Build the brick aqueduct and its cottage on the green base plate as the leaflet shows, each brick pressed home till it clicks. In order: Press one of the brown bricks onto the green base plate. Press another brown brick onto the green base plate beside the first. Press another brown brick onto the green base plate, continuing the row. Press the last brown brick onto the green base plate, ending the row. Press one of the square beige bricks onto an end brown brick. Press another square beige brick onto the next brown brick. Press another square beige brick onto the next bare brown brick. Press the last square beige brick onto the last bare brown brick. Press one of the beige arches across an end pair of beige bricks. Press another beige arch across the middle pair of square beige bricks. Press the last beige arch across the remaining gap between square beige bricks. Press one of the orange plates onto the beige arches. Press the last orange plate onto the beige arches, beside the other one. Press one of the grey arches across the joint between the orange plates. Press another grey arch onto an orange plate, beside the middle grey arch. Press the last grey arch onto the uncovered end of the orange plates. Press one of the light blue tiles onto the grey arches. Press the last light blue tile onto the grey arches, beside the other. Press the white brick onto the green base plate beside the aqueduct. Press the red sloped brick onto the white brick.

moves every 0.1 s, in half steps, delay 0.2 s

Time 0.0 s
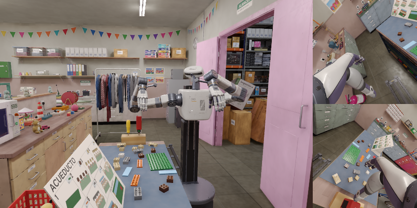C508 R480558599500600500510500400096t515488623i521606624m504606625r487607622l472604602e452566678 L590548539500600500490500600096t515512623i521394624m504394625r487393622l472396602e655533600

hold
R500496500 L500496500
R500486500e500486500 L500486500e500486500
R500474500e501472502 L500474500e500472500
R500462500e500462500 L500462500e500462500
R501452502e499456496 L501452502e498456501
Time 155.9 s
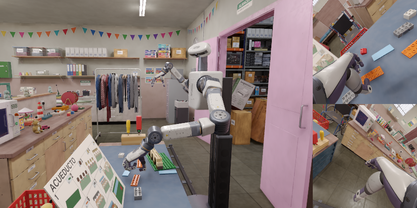C508 R506521719500600500400500493096t515488623i521606624m504606625r487607622l472604602e586528745 L475620472503600500600497494026t516481607i516425608m506456574r490460566l479461559e578556476

hold
hold
hold
L502514497
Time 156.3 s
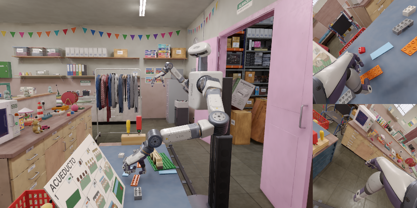C508 R506521719500600500400500493096t515488623i521606624m504606625r487607622l472604602e586528745 L475623472503600500600497493026t516481607i516425608m506456574r490460566l479461559e577558477

L503528495497500501500
L501536498
L500534500
L500528500
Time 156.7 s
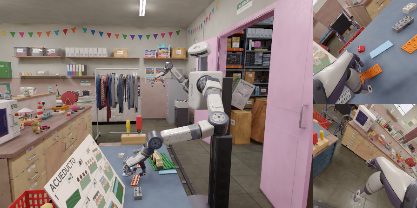C508 R506521719500600500400500493096t515488623i521606624m504606625r487607622l472604602e586528745 L475626471503600500600497493026t516481607i516425608m506456574r490460566l479461559e577559478

L500520500
L500510500
hold
hold
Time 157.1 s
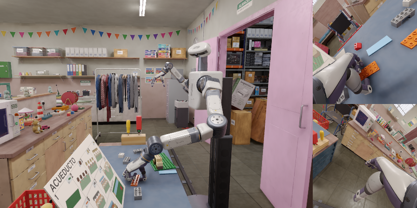C508 R506521719500600500400500493096t515488623i521606624m504606625r487607622l472604602e586528745 L475631471502600499600498493025t516481607i516426607m506456574r490460566l479461559e576562480

Lt501495500i501504501
hold
Li501505501
Li500505500
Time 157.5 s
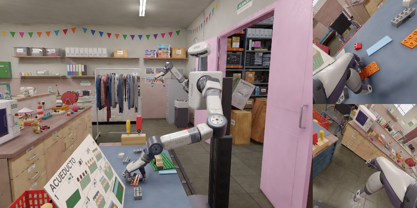C508 R506521719500600500400500493096t515488623i521606624m504606625r487607622l472604602e586528745 L475631471502600499600498493023t516479607i517427607m506456574r490460566l479461559e576562480

Li500505500
Lt500498500i500505500
Lt500497499i500505500
Lt500501499i500501500
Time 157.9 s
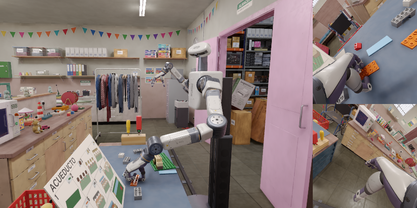C508 R506521719500600500400500493096t515488623i521606624m504606625r487607622l472604602e586528745 L475632471502600499600498493017t517476607i517431608m506457574r490460566l479461559e576562480

Lt500499499i500502499m500500499r500500499l500500499
Lt501496499i501504498m500500497r500500497l500500497
L503504499t501494499i501506498l501500497
Lt500495499m500500497r500500497
Lt500494498i501507498m500500497r500500497l501499498
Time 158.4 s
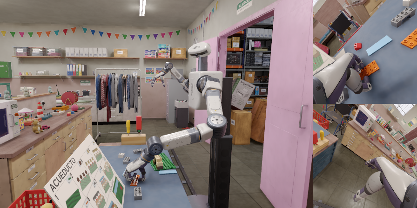C508 R506521719500600500400500493096t515488623i521606624m504606625r487607622l472604602e586528745 L475632471502600499600498493016t517475606i517433607m506456572r490460564l479461558e576562480

Lm500500497l501500498
Lm500500497r500500497l500500498
L501502498m500500497r500500497l500500498
L500488500
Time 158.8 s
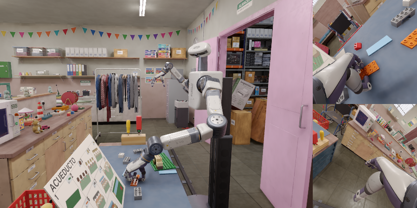C508 R506521719500600500400500493096t515488623i521606624m504606625r487607622l472604602e586528745 L475632471502600499600498493016t517475606i517432607m506456569r490460561l479461555e576562480

L503470502501498498500m500500497r500499498l500499498
L511456520503494499500
L522452539504490498500
L533450561505488496500m500499498r499499499l500499499
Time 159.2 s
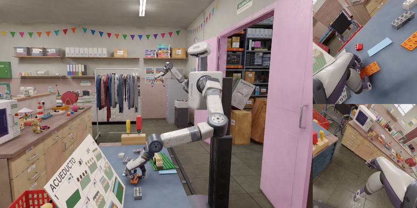C508 R506521719500600500400500493096t515488623i521606624m504606625r487607622l472604602e586528745 L475628472503600500600497494015t517475607i517433608m506456565r491459558l479460553e577560479

L541450574507486497500
L546450582507486497500
L546450582508486496500r500499499l500499499
L544452581508484496500
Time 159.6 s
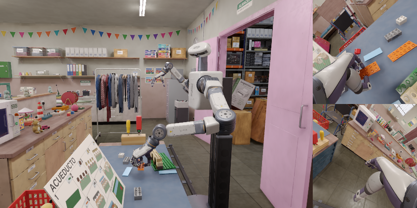C508 R506521719500600500400500493096t515488623i521606624m504606625r487607622l472604602e586528745 L483617485504600504600496503016t517475607i517433608m506455563r490459557l478459552e585555474

L544456581508484496500
L540464576508486496500
L535476565505490496500
L528498551505492496500
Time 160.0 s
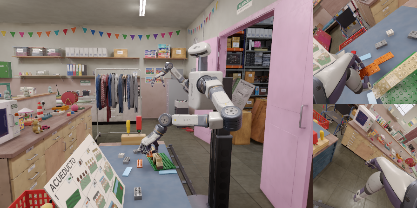C508 R506521719500600500400500493096t515488623i521606624m504606625r487607622l472604602e586528745 L493607503506599509599493514016t517475607i517433608m506455563r490458556l478458551e591551473

L520516535504492498500
L509528518
L503530507501498498500
L500522500
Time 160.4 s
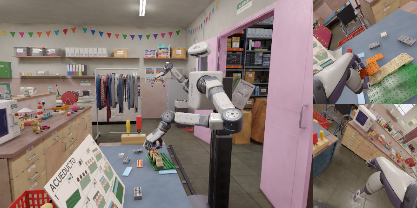C508 R506521719500600500400500493096t515488623i521606624m504606625r487607622l472604602e586528745 L498608513507599512597491520016t517475607i517433608m506455563r490458556l478458551e593554475

hold
L500504500
hold
hold
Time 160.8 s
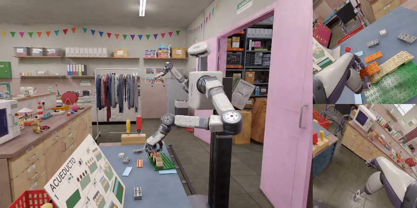C508 R506521719500600500400500493096t515488623i521606624m504606625r487607622l472604602e586528745 L498611513508599513597490521016t517475607i517433608m506455563r490458556l478458551e594557476

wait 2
L509502501503496502500
L519504501504492505500
L522504500504490505500
L521504502504490505500
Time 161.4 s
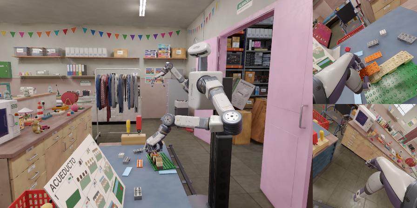C508 R506521719500600500400500493096t515488623i521606624m504606625r487607622l472604602e586528745 L499612513507599513597490522016t517475607i517433608m506455563r490458556l478458551e595557476

L512504503
L504506501
hold
L500504500
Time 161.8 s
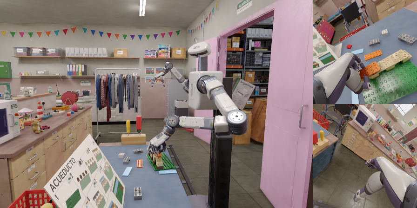C508 R506521719500600500400500493096t515488623i521606624m504606625r487607622l472604602e586528745 L502612514502599516596493527016t517475607i517433608m506455563r490458556l478458551e600557477

hold
hold
hold
hold
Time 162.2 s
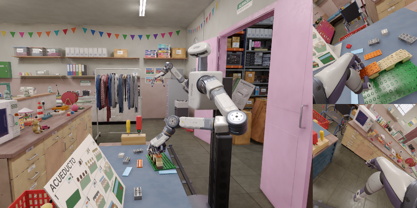C508 R506521719500600500400500493096t515488623i521606624m504606625r487607622l472604602e586528745 L502613514503599516596493527016t517475607i517433608m506455563r490458556l478458551e601557477

L500502500
L500504500
L500508500
L500510500
L500510500
hold
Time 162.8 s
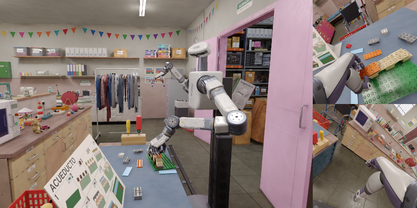C508 R506521719500600500400500493096t515488623i521606624m504606625r487607622l472604602e586528745 L502614514503599516596493527016t517475607i517433608m506455563r490458556l478458551e601558478

L500506500501498498500
hold
hold
L500506500
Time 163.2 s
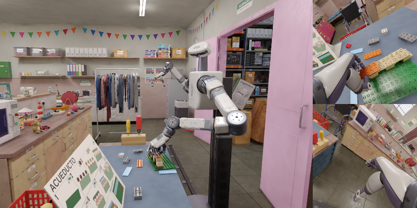C508 R506521720500600500400500493096t515488623i521606624m504606625r487607622l472604602e586528745 L502614514503599516596493528016t517475606i517432607m506455563r490458556l478458551e601558478

hold
Lt500496499i501506498r500499500
L500504500t500498499i500503499
L500500500t500501500i500499500r500501500
Lt500503500i500497500r500501500
Lt500506501i500495500
L500494500t499504500
L500486500i499497500m500501505r500500503l500502504
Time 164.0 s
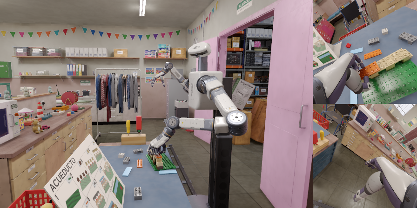C508 R506521719500600500400500493096t515488623i521606624m504606625r487607622l472604602e586528745 L502615514503599517596492528018t517476606i517431608m506455563r490458556l478458551e600558478

L500482500m500502507r500501503l500501503
L500484500t501496500i500504500m500501511r500502509l501502508
L500490500496502499500t501488500i501512500
L500496500490500500500l501501505
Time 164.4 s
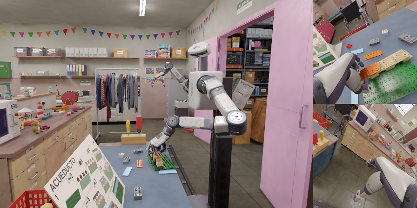C508 R506521719500600500400500493096t515488623i521606624m504606625r487607622l472604602e586528745 L502612514503599517596492528023t516480606i517427608m506457567r490459558l478459553e600557477

L500500500486500500500t501491500i501505500
L498502499486500500500t501500500i500501499
L498502499486500500500t500501498i501506497m500500498r500499499l500500499
L500502500486500500500t500502500i500502500m500499500r500499500l500501500
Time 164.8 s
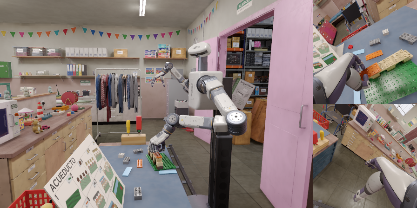C508 R506521719500600500400500493096t515488623i521606624m504606625r487607622l472604602e586528745 L503611513503599510596494528006t517468606i518438608m506457574r490460566l479461560e599558477

L500504500t500498500i500501501r500500501l500501500e490504500
L500508500496500499500t501494498i501504499m500500499r500500499l500500499
L500518500t500499500i500500501m500500501r500500501l500499500
L500528500t500498499i500503499m500501500r499500500
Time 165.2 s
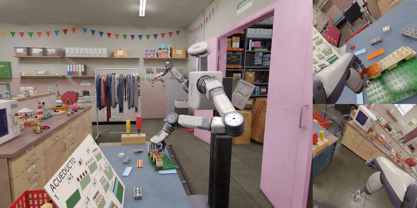C508 R506521719500600500400500493096t515488623i521606624m504606625r487607622l472604602e586528745 L502612513503600501596497529006t518469606i518440607m506456574r490460566l479461559e597559478

L502534501t500501501i499496502m500500501r500500501l500500501
L503546499t500501503
L503546499t500503505i499495505
L504542501i499494505
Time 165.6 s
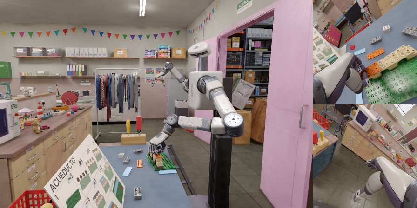C508 R507521720500600500400500493096t515488623i521606624m504606625r487607622l472604602e586528745 L502613513502600500596498529000t518465603i519443604m506457574r490460566l479461559e597561479

Lt500502504i499498503m500500499r500500499l501500499
Lt502500504i500502501m500500497r500500497l501500497
Li500502501
Lm500500497r500500497l501500497
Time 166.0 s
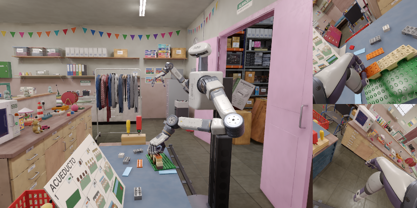C508 R507521720500600500400500493096t515488623i521606624m504606625r487607622l472604602e586528745 L502615513501600500596499529000t516462601i519441605m507457574r490460566l479461560e597562480

Lt501502505m500500497r500500497l500500497
Lm500500497
Lt499504505i499499503r500500498
L506510499t499505505i499498503
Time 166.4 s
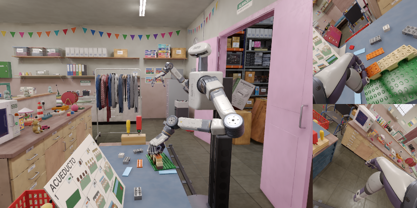C508 R507521720500600500400500493096t515488623i521606624m504606625r487607622l472604602e586528745 L501615513501600500596499529000t519460600i519443604m507456570r490460561l479461555e597562480

L500474500502502494500t499507506i499497504m500500502r500500502l500500502
L479458503499506497500t498518505i498486503m500499504r500501503l500500504
L453462509500510500500t498518502i498484501r500500502
L433482517500512500500m500500502r500500502
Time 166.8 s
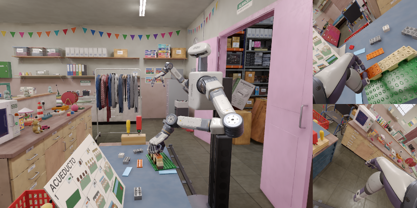C508 R506521719500600500400500493096t515488623i521606624m504606625r487607622l472604602e586528745 L501612513504600501596496528001t518465605i518440607m507457569r491460561l479461555e597561479

L417496518500514500500t499506500m500501503r500500502l500500502
L417510516501516503500
L432526511501514503500r499500502
L453544509500512500500
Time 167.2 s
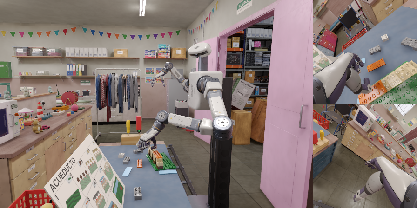C508 R506521720500600500400500493096t515488623i521606624m504606625r487607622l472604602e586528745 L486609516504600500598496519025t516481606i516425607m507457574r491461564l479461559e584565481

L471556507500512500500r500499501
L485554504501510503500
L494544501
L500526500
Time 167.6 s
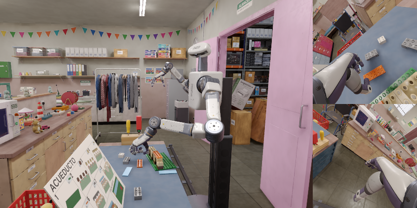C508 R506521719500600500400500493096t515488623i521606624m504606625r487607622l472604602e586528745 L476618518504600500600496509025t516481606i516425607m507457575r490460566l478461560e575570486

L501512498
hold
hold
L500500500
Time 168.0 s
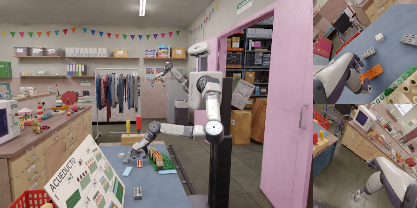C508 R506521719500600500400500493096t515488623i521606624m504606625r487607622l472604602e586528745 L476623518503600500600497508025t516481606i516425607m507457575r490460566l478461560e576572488

L499512502
L499526504500502500500
L501534503
L500534500
L500528500
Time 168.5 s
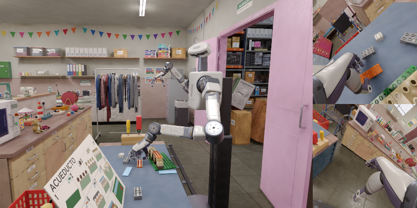C508 R506521719500600500400500493096t515488623i521606624m504606625r487607622l472604602e586528745 L476626518502600500600498508025t516481606i516425607m507457575r490460566l478461560e576573489

L502520501
L502512501
L500504500
hold
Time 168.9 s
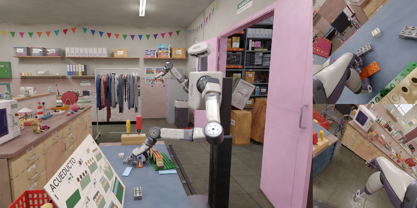C508 R506521719500600500400500493096t515488623i521606624m504606625r487607622l472604602e586528745 L476631518502600500600497507025t516481606i516425607m507457575r490460566l478461560e577575490

Lt501496500i500504501
hold
Li501504501
Li500505500
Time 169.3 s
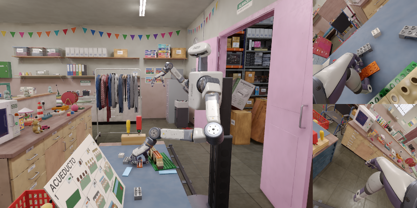C508 R506521719500600500400500493096t515488623i521606624m504606625r487607622l472604602e586528745 L476632518502600500600498507023t516479606i516426607m507457575r490460566l478461560e577575490

Lt500499500
Lt500497500i500505500
Li500505500
hold
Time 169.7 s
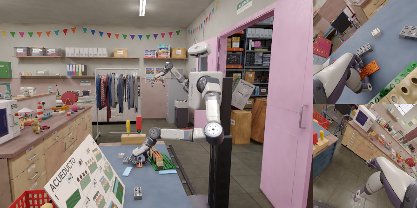C508 R506521719500600500400500493096t515488623i521606624m504606625r487607622l472604602e586528745 L476632518502600500600498507018t517476606i517431607m507457575r490460566l478461560e577575490

Lt500500499i500501500m500500499
Lt500498499i500503499m500500497r500500498l500500498
Lt501495499i501505498r500500497l501500497
Lm500500497
Lt501494499i501507498m500500497r500500497l501499497
Lm500500497r500500497
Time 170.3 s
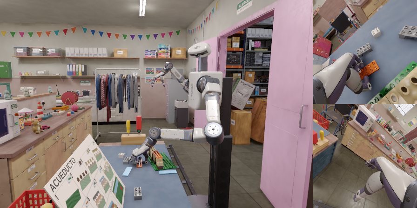C508 R506521719500600500400500493096t515488623i521606624m504606625r487607622l472604602e586528745 L476632518502600500600498507015t517475606i517432607m507457572r490460564l479461558e577575490

Lm500500497l500500498
Lm500500497r500500497l500500498
hold
L500500500m500500497r499500497l500499498
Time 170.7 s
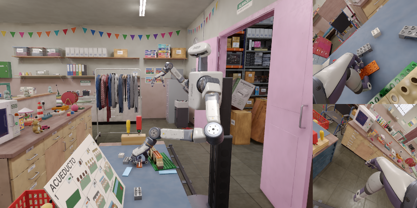C508 R506521719500600500400500493096t515488623i521606624m504606625r487607622l472604602e586528745 L476632518502600500600498507015t517475606i517432608m507457568r491460561l479460555e577575490

L500486500
L503464502500498500500
L513438513503492499500t500494497m500499498r500499499l500499498
L528424529506488499500
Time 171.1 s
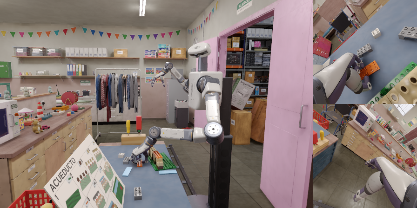C508 R506521719500600500400500493096t515488623i521606624m504606625r487607622l472604602e586528745 L476630518503600500600497507015t517475607i517433608m507457565r490460558l478459553e577575490

L544422545508486498500
L555426554508484498500m500499499r500499499e518494495
L558438557508484498500e516500501
L553452553507486497500
